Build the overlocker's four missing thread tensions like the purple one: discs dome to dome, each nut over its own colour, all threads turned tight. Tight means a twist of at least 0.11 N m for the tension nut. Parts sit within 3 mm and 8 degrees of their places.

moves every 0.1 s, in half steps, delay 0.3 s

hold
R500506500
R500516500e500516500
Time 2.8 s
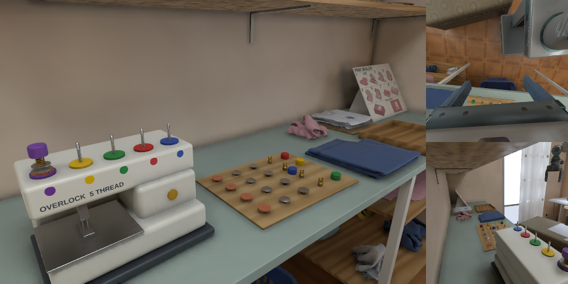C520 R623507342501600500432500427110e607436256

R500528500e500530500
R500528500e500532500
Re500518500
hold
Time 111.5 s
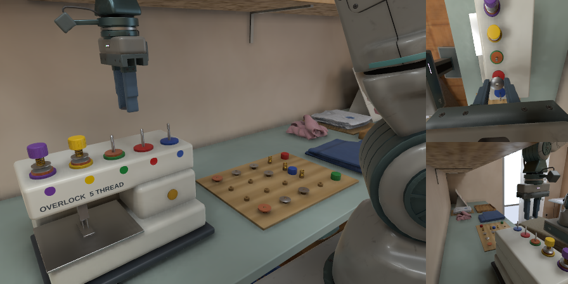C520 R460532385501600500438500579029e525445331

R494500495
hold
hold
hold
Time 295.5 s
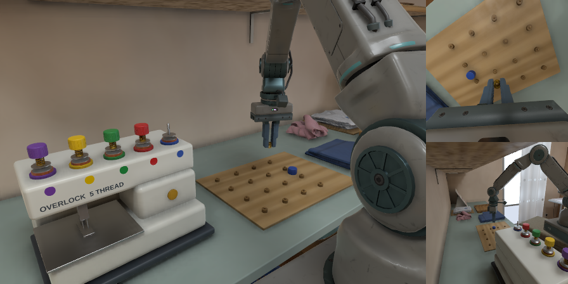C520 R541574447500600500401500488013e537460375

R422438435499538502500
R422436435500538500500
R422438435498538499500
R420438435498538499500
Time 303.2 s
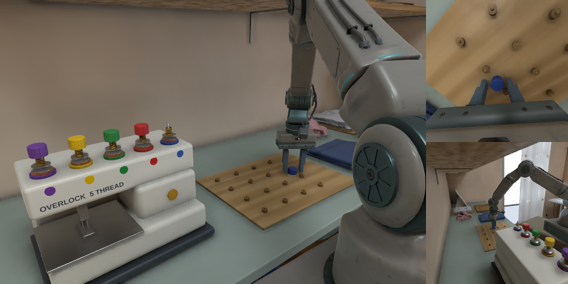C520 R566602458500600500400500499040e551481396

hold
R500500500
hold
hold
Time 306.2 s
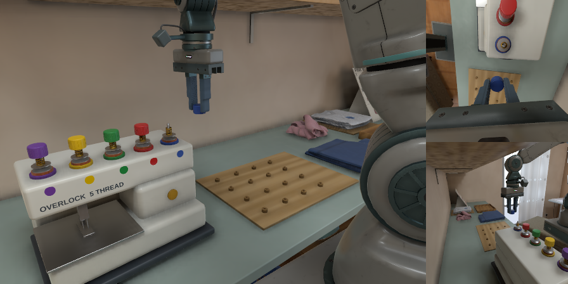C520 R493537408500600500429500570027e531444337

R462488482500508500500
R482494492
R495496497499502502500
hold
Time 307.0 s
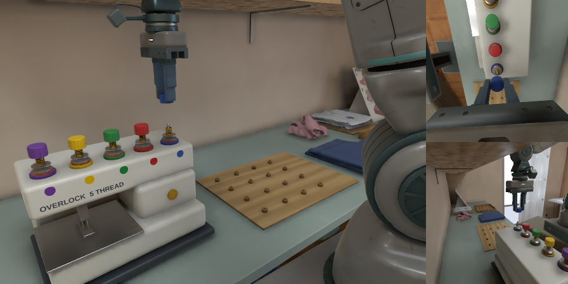C520 R479530400500600500438500579027e529443333

R499558502
R499544502e476508504
R500532500e481506502
R501526498
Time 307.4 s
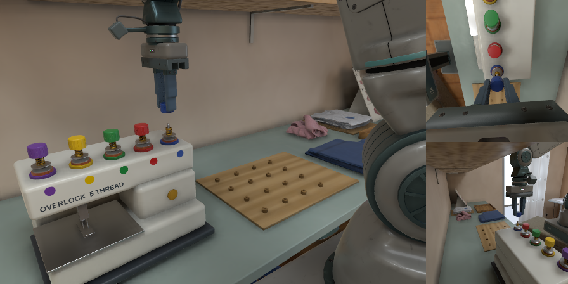C520 R479537400500600500438500579027e528444334

R502516501
R502506501
hold
hold
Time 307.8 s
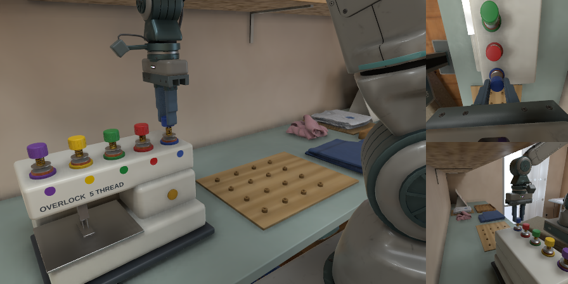C520 R478543400500600500438500579027e524445335

R502504501500536500500
R501504503500572500500
R501504503500592500500
R501504503500594500500
R501504503498596499500
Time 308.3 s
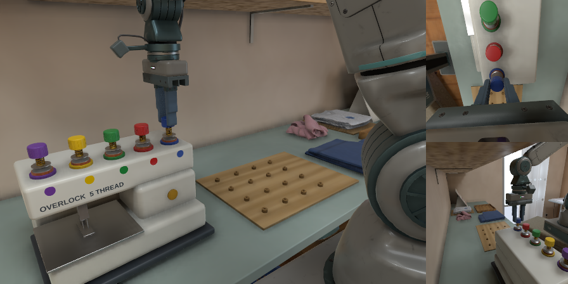C520 R478543400500600500444500583027e524446335

R501504503498596499500
R501504503500594500500
R501504503498588499500
R502504501498558499500
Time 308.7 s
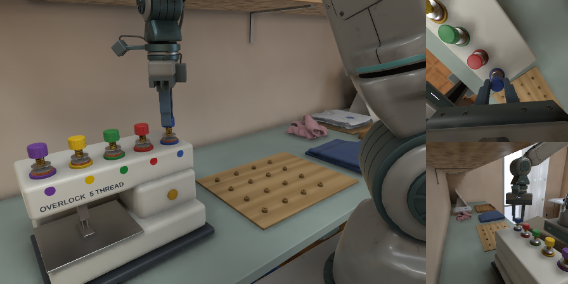C520 R478543400500600500505500600027e521446333

hold
R502504501500506500500
hold
hold
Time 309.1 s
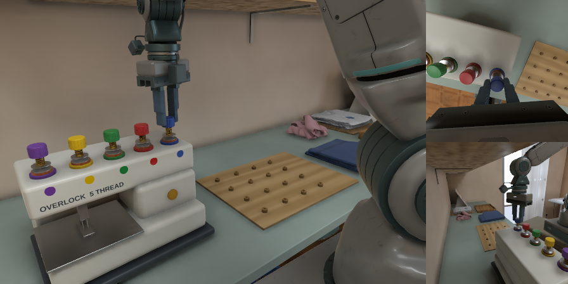C520 R479543400500600500557500582027e519447331

hold
R500500500
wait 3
R500500500500500500510
R500500500500500500509
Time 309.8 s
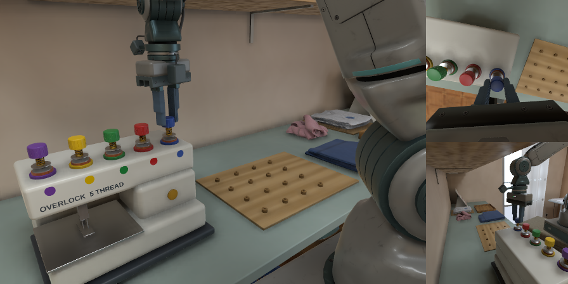C520 R479543400500600500560500580027e519447331

hold
hold
R502500501500482500500
R502502501500442500500
R500504500500406500500
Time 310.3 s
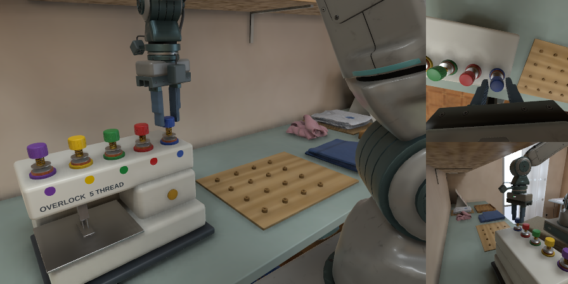C520 R479543400500600500560500580036e519447331

R500502500500388500500
R500500500500386500500
R502498501500386500500
R502500501502386501500
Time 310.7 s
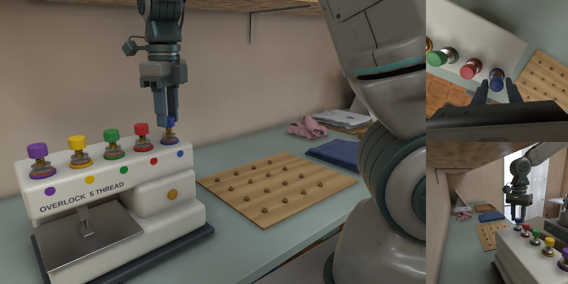C520 R479544400500600500528500596036e520446333

R500500500502384501500
R500500500500384500500
R500500500500386500500
R500500500500386500500
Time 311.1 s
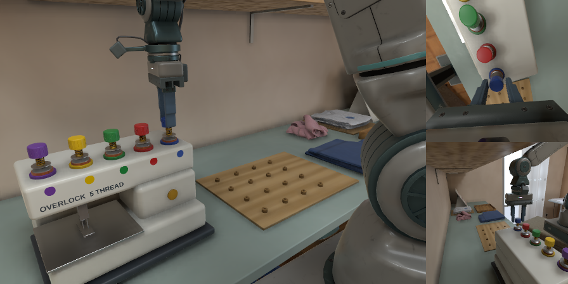C520 R479544400500600500443500582036e525445336

R503500499500386500500
R502500501500386500500
R500500500500386500500
R500500500500384500500
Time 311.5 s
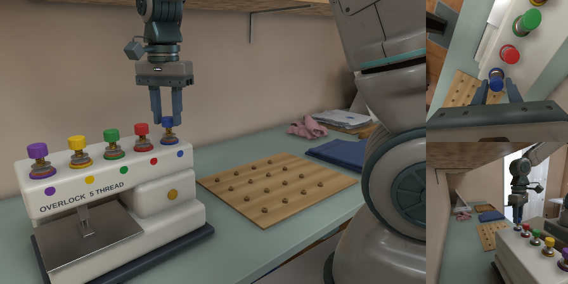C520 R479544400500600500401500516036e527445338

R501500498500384500500
R502500501500386500500
R500500500500386500500
R500500500500386500500
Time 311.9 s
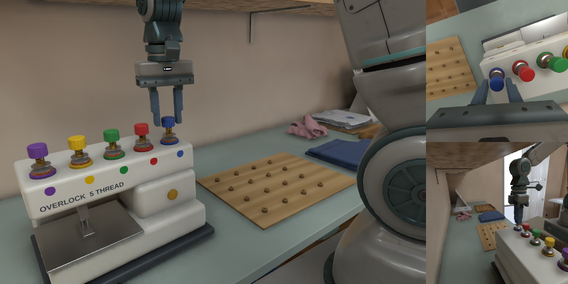C520 R479544400500600500420500440036e530445340

R500500500500384500500
R500500500499384502500
R500500500501386503500
R500500500502386501500
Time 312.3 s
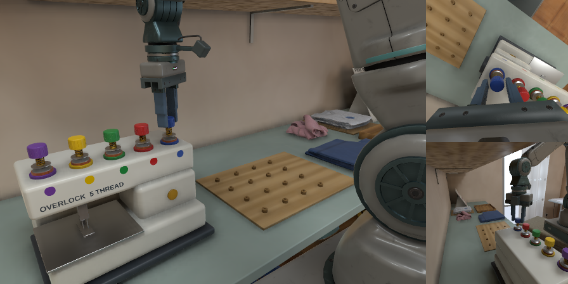C520 R479544400501600500477500403036e531445342

R501498498502386501500
R502498501500402500500
R502500501500442500500
hold
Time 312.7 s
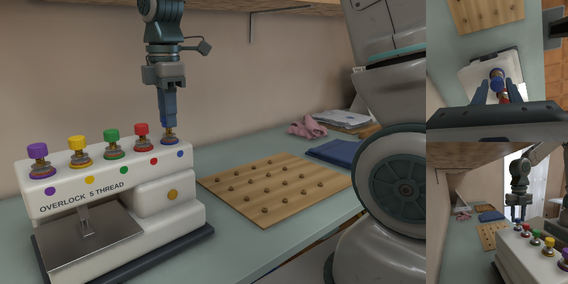C520 R479544400500600500554500416036e533445344

hold
R500500500500502500482
hold
R500500500500500500500
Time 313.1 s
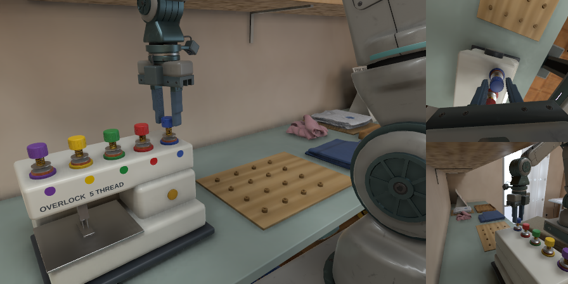C520 R479544400500600500586500448036e535445345

hold
R500500500500516500500
R500500500500558500500e490500489
R500500500500594500500
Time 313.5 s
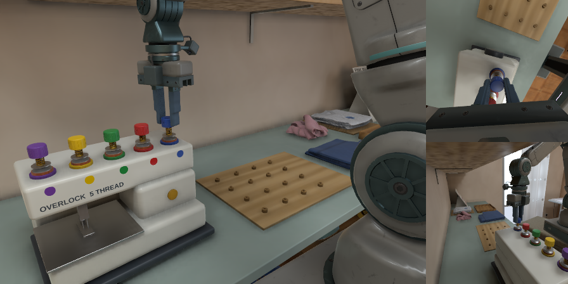C520 R479544400500600500585500448027e535445345

R500500500500612500500
R500500500498614499500
R500500500498616499500
R500500500500616500500
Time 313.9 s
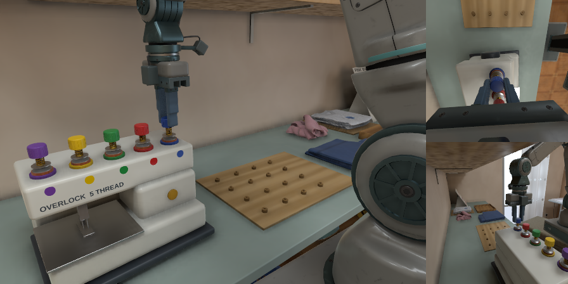C520 R479544400500600500555500416027e533445343

R500500500498614499500
R500500500498614499500
R500500500498616499500
R500500500500616500500
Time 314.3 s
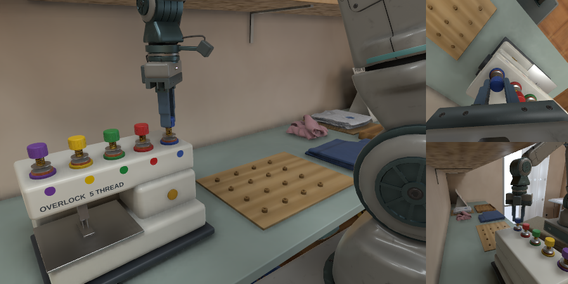C520 R479544400500600500478500402027e531445341

R500500500500614500500
R500500500499614502500
R502500501499614502500
R502500501497616501500
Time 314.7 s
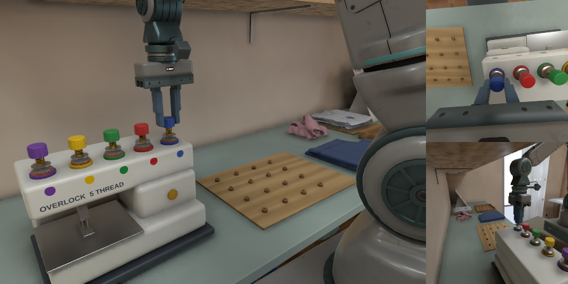C520 R479544400501600500415501448027e529445340

R502500501499616502500
R502500501500616500500
R502502501500614500500e482502487
R502502501500614500500
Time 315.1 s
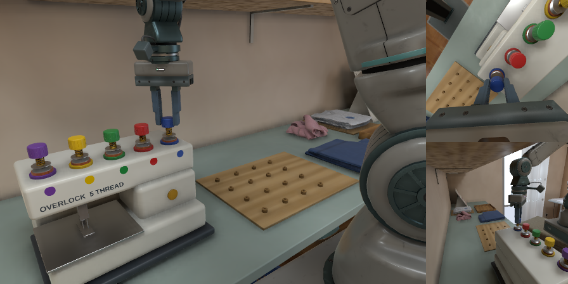C520 R479544400500600500403500525027e527445338

R502502501500614500500
R502502501500616500500
R502502501498616499500
R502502501498614499500
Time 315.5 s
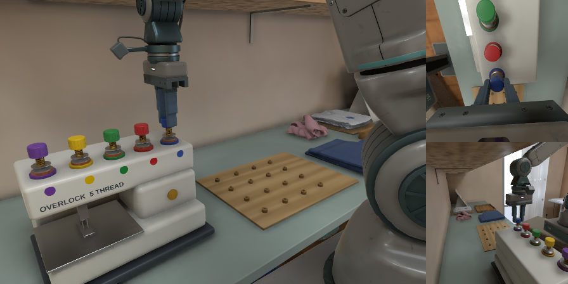C520 R479544400500600500450500587027e524445336

R502502501498614499500
R502502501498598499500
R502502501498558499500
hold
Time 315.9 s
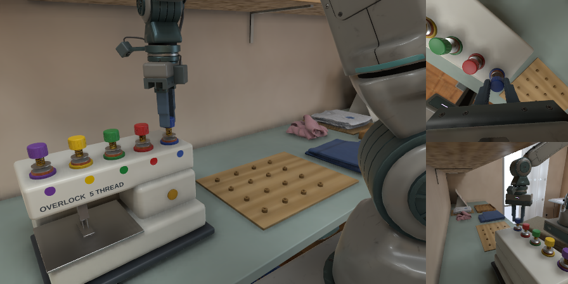C520 R479544400500600500537500593027e520446333

hold
R502502501500500500510
R502502501500500500509
R500500500500496500500
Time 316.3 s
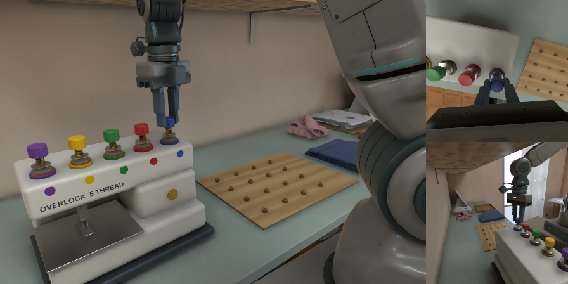C520 R479544400500600500559500580027e519447332

R498498499498464499500
R500500500500420500500
R500500500500392500500
R503500499500386500500
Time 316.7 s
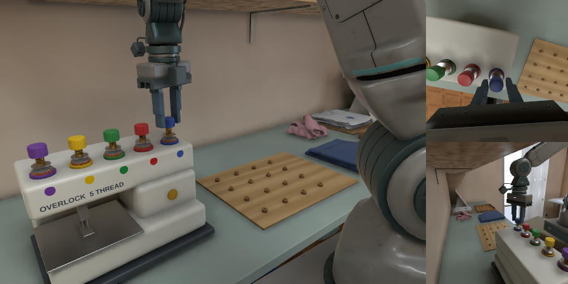C520 R479544400500600500553500585036e519447332

R500498500500386500500
R500500500499386502500
R500500500499386502500
R500500500500386500500
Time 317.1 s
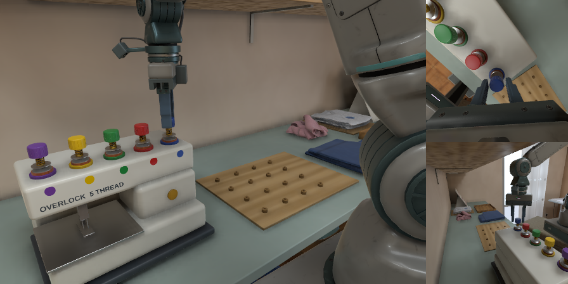C520 R479544400501600500489500599036e522446334

R500500500502384501500
R500498500502384501500
R503498499500386500500
R500500500500386500500
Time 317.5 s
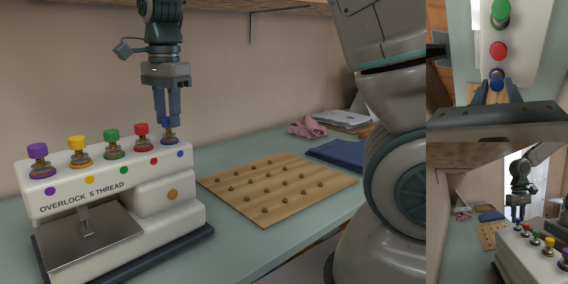C520 R479544400500600500421500561036e525445337

R500502500500386500500
R500500500500384500500
R500500500500384500500
R500500500500386500500
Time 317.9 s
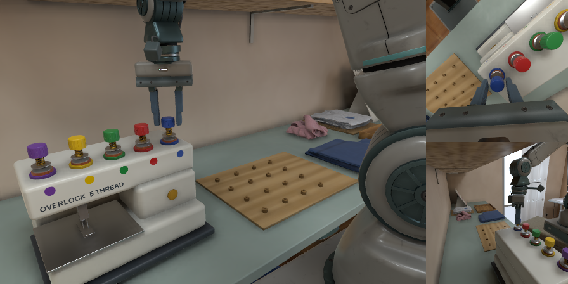C520 R479544400500600500401500486036e528445339

R500500500500386500500
R502498501500386500500e505500503
R502500501502384501500
R498500499502384501500
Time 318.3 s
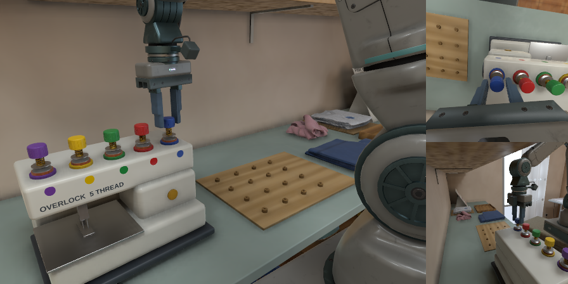C520 R479544400500600500449500414036e531445341

R500500500500386500500
R502498501500386500500
R500500500500386500500
R500500500500388500500
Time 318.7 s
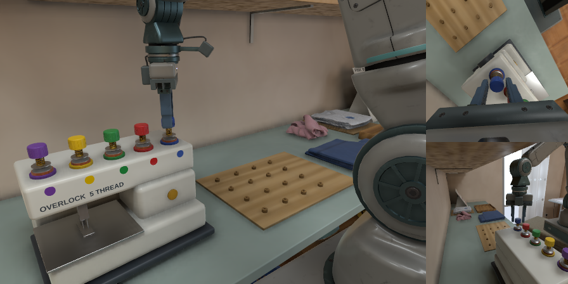C520 R479544400500600500517500401036e532445342

R500500500500420500500
hold
hold
R500500500500500500482
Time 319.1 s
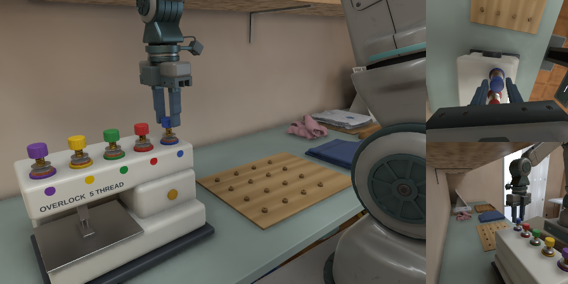C520 R479544400501600500581500442036e534445344

hold
hold
hold
hold
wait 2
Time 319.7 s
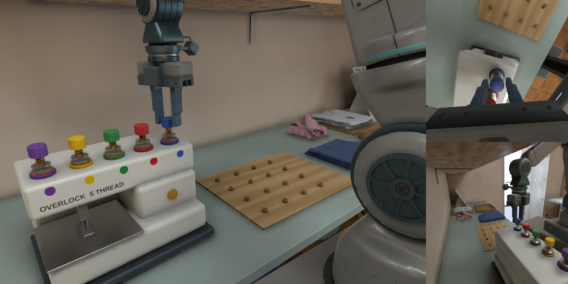C520 R479544400500600500586500448036e534445344

hold
R500500500500504500500
R500500500500536500500
R500500500500578500500
R500500500500606500500
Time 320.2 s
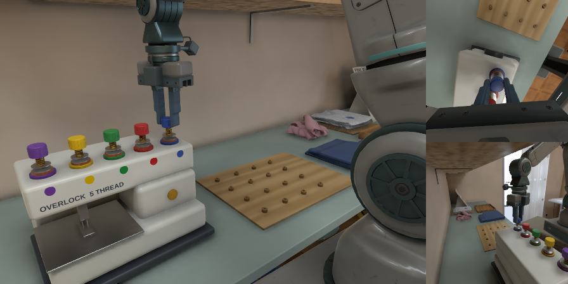C520 R479544400500600500585500448027e534445344

R500500500500614500500
R500500500500614500500
R500500500500614500500
R500500500500616500500
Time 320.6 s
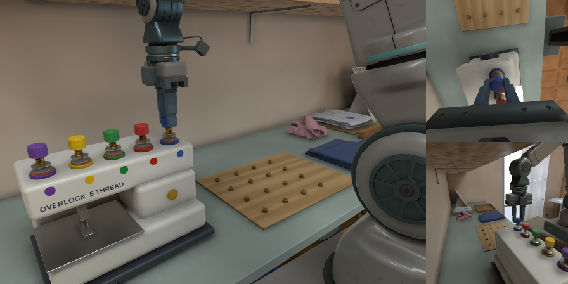C520 R479544400500600500537500407027e533445343

R500500500500616500500
R500500500498616499500
R500500500498614499500
R500500500500614500500
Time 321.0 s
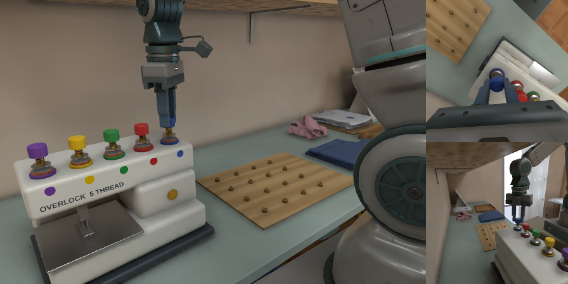C520 R479544400500600500468500405027e531445342

R500500500500614500500
R502502501500616500500
R502502501500616500500e484502488
R502502501500616500500
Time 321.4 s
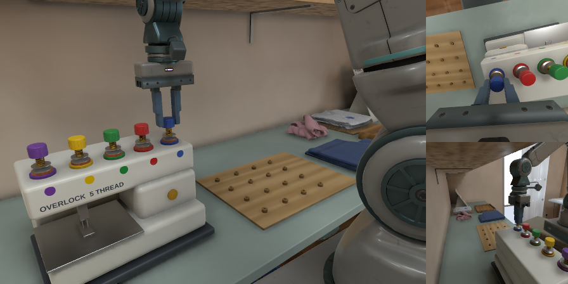C520 R479544400500600500406500466027e529445339

R502502501500614500500
R502502501499614502500
R502502501499614502500
R502502501500616500500
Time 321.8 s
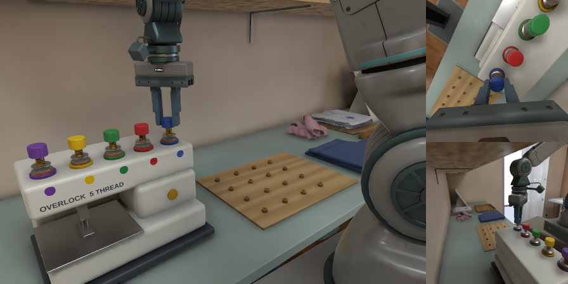C520 R479544400501600500406500535027e526445337

R502502501498616499500
R502502501498614499500
R502502501498614499500
R502502501498614499500
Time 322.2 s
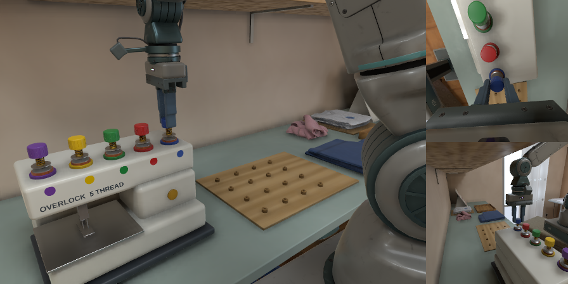C520 R479544400500600500459500591027e524446335

R502502501498612499500e475508482
R502502501498580499500
hold
R502502501498508499500
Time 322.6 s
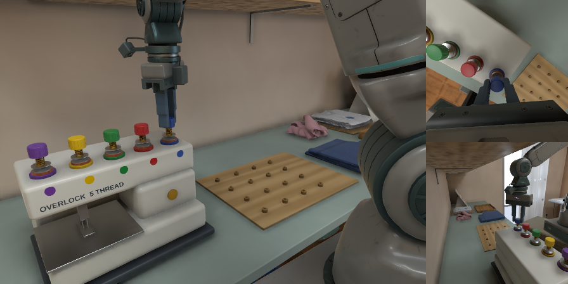C520 R479544400500600500545500589027e520447332

hold
hold
R500500500500500500500
hold
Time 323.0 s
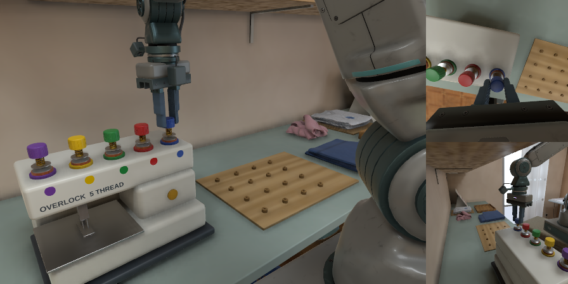C520 R479544400500600500560500580027e519447331

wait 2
R500500500500498500510
R500500500500498500509
R500500500500500500500
hold
R500500500500490500500
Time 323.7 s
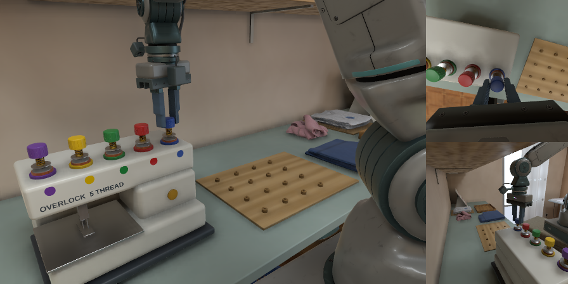C520 R479544400500600500560499580037e519447331

R502500501500450500500
R502500501500410500500
R502500501499390502500
R500500500500386500500
